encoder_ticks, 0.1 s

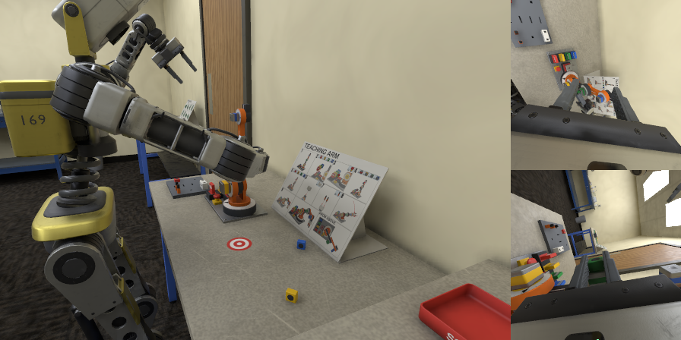R joints 62 15 -89 71 -11 47 161, 420 145 995, -24 97 -2, -1 2 100, 25. L joints 122 82 -69 132 -81 101 121, 343 311 1264, 64 0 -77, 73 -33 61, 60. Torso joints 464. Base. Camera 114 -858 1242, 38 88 -29, 92 -40 -1
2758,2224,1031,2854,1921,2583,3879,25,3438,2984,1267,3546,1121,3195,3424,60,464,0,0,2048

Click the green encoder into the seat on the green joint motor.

2757,2224,1031,2855,1921,2581,3879,56,3438,2984,1267,3546,1121,3195,3424,60,464,0,0,2048
